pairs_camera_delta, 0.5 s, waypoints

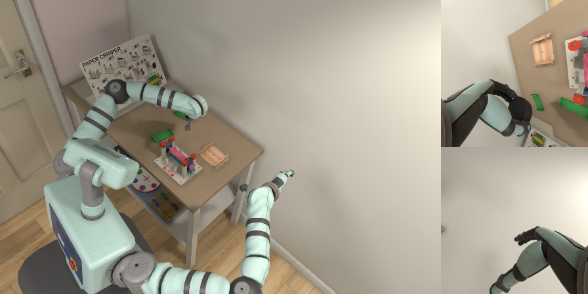R 214 133 1269, 25 29 92, 64 -76 7, 81, tips 13 -10 103, 18 89 104, 3 90 105. L -126 -140 1498, -63 -2 78, -78 1 -63, 42, tips 13 -12 104, 20 -66 105, 5 -66 105. Base. Camera 1363, 9 -62 -78

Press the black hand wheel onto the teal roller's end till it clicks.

R: position x=-1 y=-1 z=+0 rotation rx=-0.1 ry=+0.1 rz=-0.1 index index_x=+0 index_y=+0 index_z=+0 | L: position x=-1 y=-1 z=+1 rotation rx=-0.1 ry=+0.1 rz=+0.0 grip=-15 thumb thumb_x=+1 thumb_y=-19 thumb_z=-3 index index_x=-1 index_y=+10 index_z=-2 middle middle_x=+0 middle_y=+10 middle_z=-3 | base forward=-18 left=-60 turn_left=-1.4
